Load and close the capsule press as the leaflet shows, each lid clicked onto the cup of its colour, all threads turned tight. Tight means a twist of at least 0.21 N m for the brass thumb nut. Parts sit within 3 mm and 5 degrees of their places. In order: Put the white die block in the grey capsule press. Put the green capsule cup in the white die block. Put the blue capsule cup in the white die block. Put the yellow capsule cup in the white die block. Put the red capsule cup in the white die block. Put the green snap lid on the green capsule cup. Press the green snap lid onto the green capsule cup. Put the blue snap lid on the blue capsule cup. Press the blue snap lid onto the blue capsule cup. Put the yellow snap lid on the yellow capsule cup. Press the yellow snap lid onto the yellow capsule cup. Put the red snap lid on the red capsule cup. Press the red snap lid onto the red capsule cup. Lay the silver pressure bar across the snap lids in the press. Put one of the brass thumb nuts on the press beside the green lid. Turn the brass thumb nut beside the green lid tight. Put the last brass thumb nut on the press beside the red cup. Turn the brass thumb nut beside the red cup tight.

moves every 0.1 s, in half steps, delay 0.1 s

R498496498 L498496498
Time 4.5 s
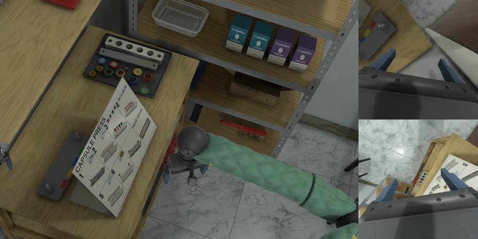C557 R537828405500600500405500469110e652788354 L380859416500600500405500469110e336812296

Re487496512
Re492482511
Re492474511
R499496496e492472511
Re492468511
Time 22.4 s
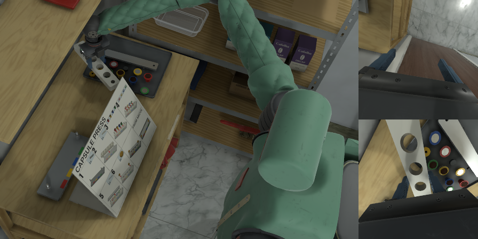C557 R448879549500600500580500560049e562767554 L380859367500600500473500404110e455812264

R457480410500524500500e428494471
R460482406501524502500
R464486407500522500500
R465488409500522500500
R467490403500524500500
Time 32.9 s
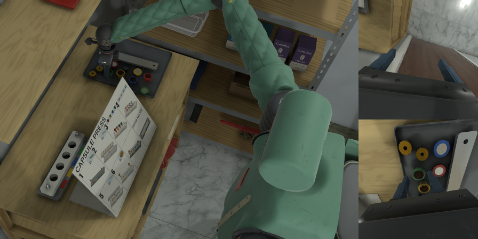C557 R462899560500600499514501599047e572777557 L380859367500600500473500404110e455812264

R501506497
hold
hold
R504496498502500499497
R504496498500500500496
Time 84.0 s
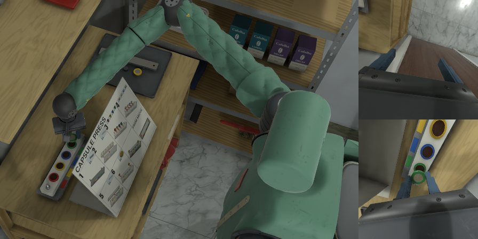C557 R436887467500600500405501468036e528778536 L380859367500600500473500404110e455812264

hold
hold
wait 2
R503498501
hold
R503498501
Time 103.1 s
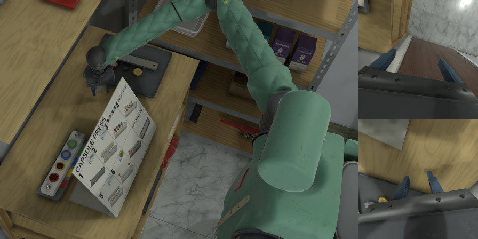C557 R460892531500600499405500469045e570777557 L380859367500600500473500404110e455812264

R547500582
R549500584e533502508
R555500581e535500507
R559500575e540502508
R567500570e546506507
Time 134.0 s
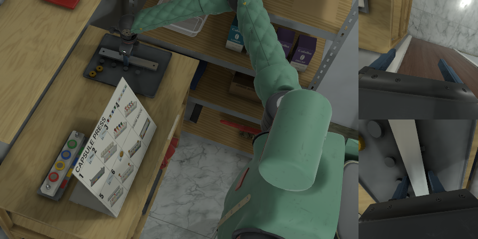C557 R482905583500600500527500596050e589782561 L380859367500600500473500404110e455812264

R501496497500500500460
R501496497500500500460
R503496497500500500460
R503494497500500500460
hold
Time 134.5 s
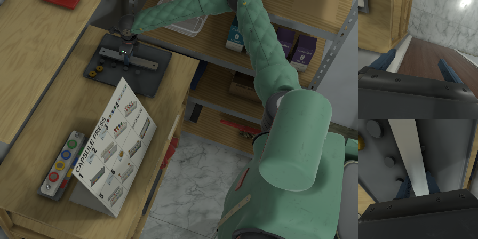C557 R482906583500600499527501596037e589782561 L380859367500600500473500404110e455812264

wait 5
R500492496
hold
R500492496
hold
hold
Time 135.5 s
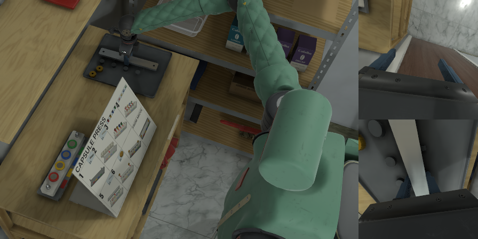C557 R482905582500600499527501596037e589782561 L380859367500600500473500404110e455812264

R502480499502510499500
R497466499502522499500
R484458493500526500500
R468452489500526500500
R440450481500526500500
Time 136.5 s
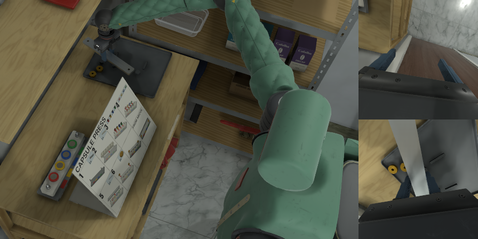C557 R455887566500600500567500574037e573777558 L380859367500600500473500404110e455812264

R450472408501526502500e432492480
R459478404500526500500
R461482399500526500500
R465484398500526500500
R470486395500526500500
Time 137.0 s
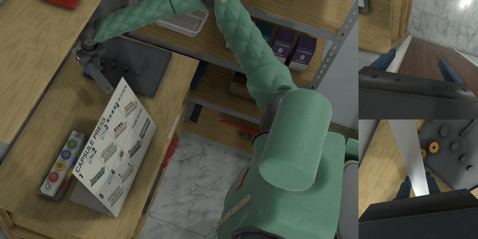C557 R445883542500600500582500557037e561774554 L380859367500600500473500404110e455812264

R475490398500526500500e441498477
R479492396500526500500e433498473
R480492394500526500500e437504472
R481494395500526500500e437506472
R482496393498526501500e433504467
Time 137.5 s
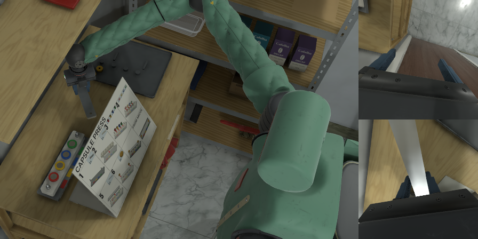C557 R438882514500600500594500534037e549773549 L380858367500600500473500404110e455812264

R485498394500526500500e434508466
R485498394500526500500e430512462
R487500393499526498500e432516461
R485500394500526500500e431514457
R487504395500524500500e432512456
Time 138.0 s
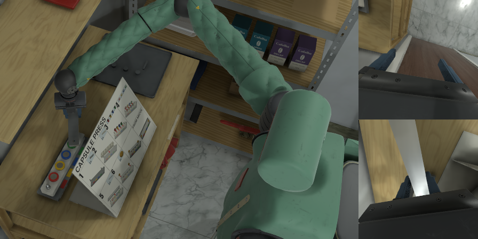C557 R434884482500600500600500507037e535773541 L380859367500600500473500404110e455811264

R487502395498524501500e431512453
R487502393498526501500
R489500399500526500500
R492504406500526500500
R491502426500526500500
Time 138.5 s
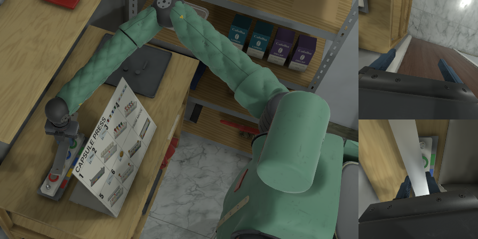C557 R431886457500600500599500484037e520775530 L380859367500600500473500404110e455812264

R495500446500526500500
R498500464500524500500
R501498482498514501500
hold
hold
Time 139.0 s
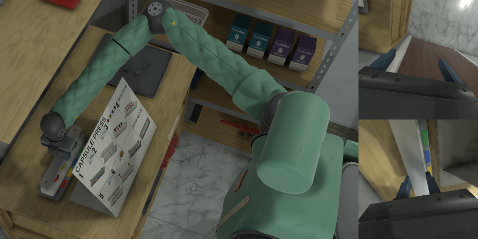C557 R429887448500600499595500468037e515777526 L380859367500600500473500404110e455812264

hold
hold
R503498501
R503498503502502499500
hold
R503496501
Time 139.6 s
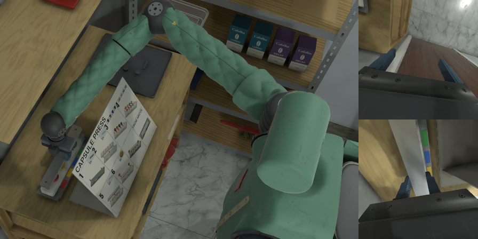C557 R430887448500600500595500467037e515777525 L380859367500600500473500404110e455812264

hold
hold
R503500501
R501506502
R501512502e485516485
R503514501e485518485
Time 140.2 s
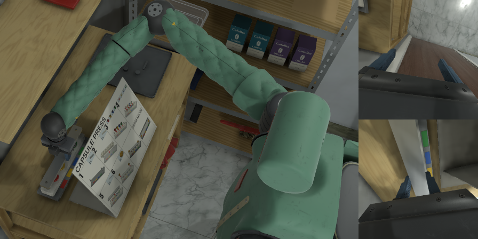C557 R429889449501600500594499467037e515778525 L380859367500600500473500404110e455812264

R502512499e488518487
R502508499e489514489
R502498499
hold
hold
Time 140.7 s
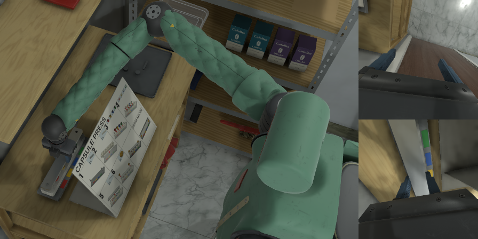C557 R430892449501600500594500467037e514778524 L379859367500600500473500404110e454812264

hold
R503504501
R502510499
R502508499
R502504499
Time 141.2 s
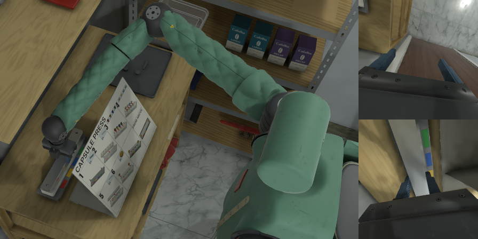C557 R430894449501600500594500467037e514780524 L380859367500600500473500404110e455812264

R502504499
R502504499501500502510
hold
R504498500498500501500
hold
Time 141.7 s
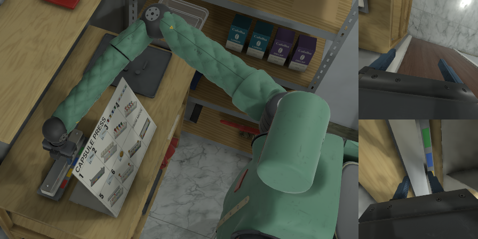C557 R430895449500600500594500467047e514780524 L380859367500600500473500404110e455812264

R503498501
hold
R502498499
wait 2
R504478505
R506460515500498500500
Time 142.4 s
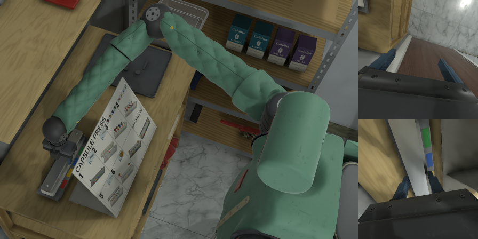C557 R430895449500600500594500467047e514780525 L380859367500600500473500404110e455812264

R512462540
R520476570
R526486589e540496533
R527494597500498500493
R526496602
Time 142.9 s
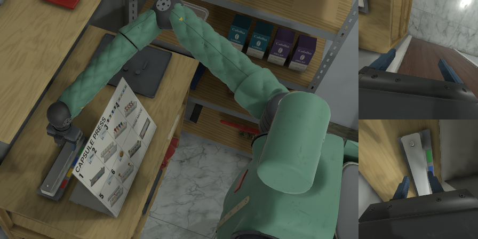C557 R434888468500600500595500469041e527775535 L380859367500600500473500404110e455812264

R527498599
R526496600e547502530
R527498599500498500500e538502524
R526498600
R526498600
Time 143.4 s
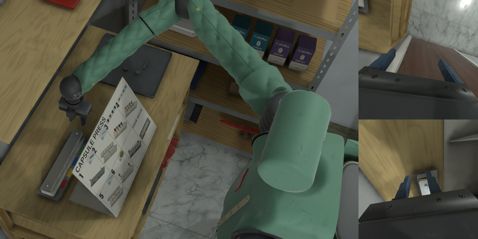C557 R440888493500600499595500470040e543775546 L380859367500600500473500404110e455812264

R526498600
R523500599502498499500e527506513
R521500599e526506511
R519500600e523512510
R517502599e513512505
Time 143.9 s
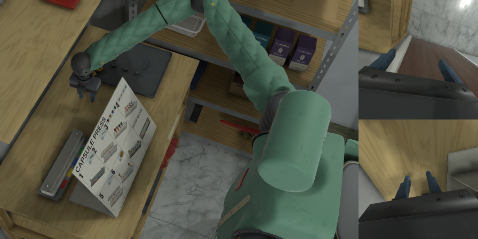C557 R446889521500600500596500471040e557775552 L380858367500600500473500404110e455812264

R514504598500498500500e512514504
R509502600e500514500
R504510595
R496510586503498501500
R490506567
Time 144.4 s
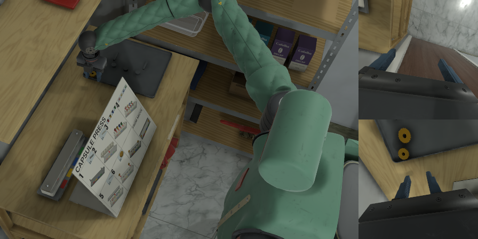C557 R448892549500600499596500472040e561778554 L380859367500600500473500404110e455812264

R487506548
R489504531
R495500513
hold
hold
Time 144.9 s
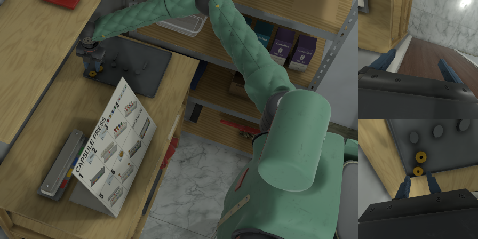C557 R445894559500600500596500472040e559780553 L380859367500600500473500404110e455812264

hold
hold
hold
R500494496
hold
hold
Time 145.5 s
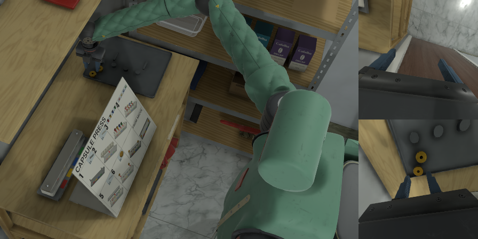C557 R445894559500600500596500473040e559780553 L380859367500600500473500404110e455812264

hold
R501506497
R501518497500498500500
R501532497
R502540499500500500500
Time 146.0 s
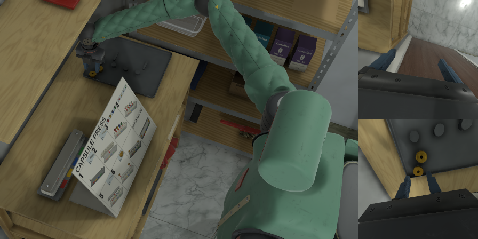C557 R445897559500600500596500473040e558782552 L380859367500600500473500404110e455812264

R504536498
R503524497
R503514497
R502506499
R502500499
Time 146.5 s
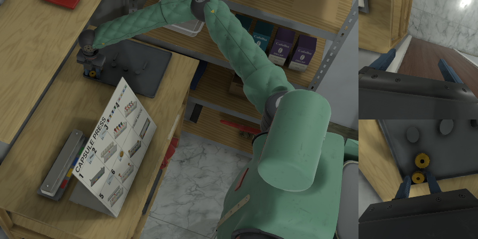C557 R445906559500600500596500473040e556786551 L380859367500600500473500404110e455812264

Re471506488
R501496497500500500460
hold
hold
hold
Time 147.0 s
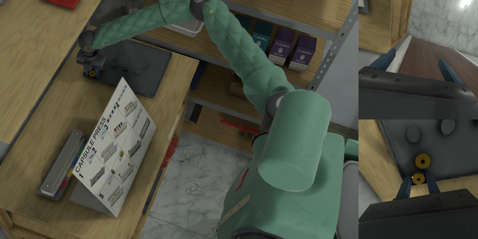C557 R445906559500600500596500473029e555785551 L380859367500600500473500404110e455812264

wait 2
R504488498
R503478497500498500500
R502468495500484500500
R500464489502470499500
R498460473500466500500
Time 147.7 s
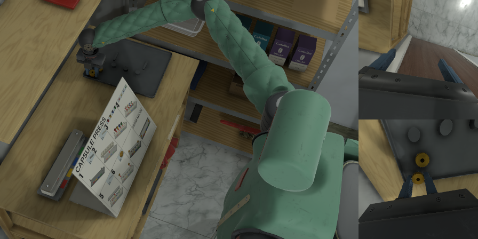C557 R445901558500600500599500485029e557783552 L380859367500600500473500404110e455812264

R497458456500464500500
R500466446500464500500
R497474439500464500500
R497482439500466500500
R495484435500464500500
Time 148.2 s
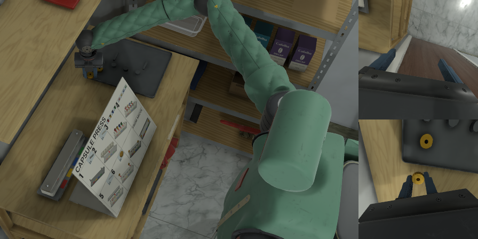C557 R444894545500600500599500516029e557779553 L380859367500600500473500404110e455812264

R498484436500464500500
R498484436500464500500e469498487
R498486436500466500500e466498486
R496486437500466500500e463500485
R497488434500464500500
